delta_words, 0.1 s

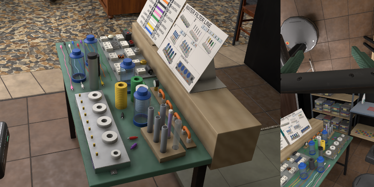R -415 634 545, 0 100 0, 23 0 -97, 110. Base. Camera 957, 1 56 83, 100 -2 0

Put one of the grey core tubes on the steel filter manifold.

R right 2 away 3 tipaway 0 B528525500
